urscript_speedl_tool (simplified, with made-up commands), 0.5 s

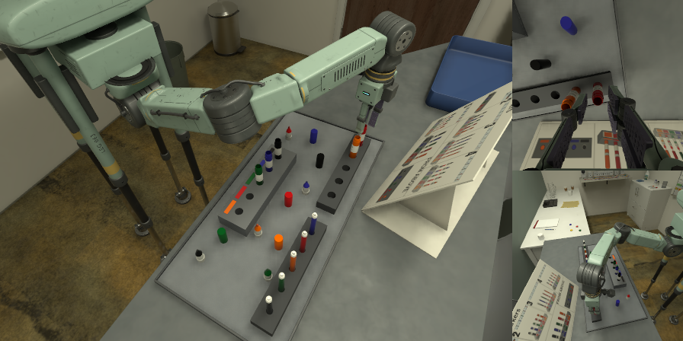R 257 590 620, 0 100 0, 68 0 73, 32. Base. Camera 707, -4 78 62, 100 5 0

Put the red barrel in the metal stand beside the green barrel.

speedl(in_tool([0.000, 0.000, 0.053, 0.00, 0.00, 0.00]), a=5)
rq_move(239)
set_base([0.000, 0.000, 0.000])
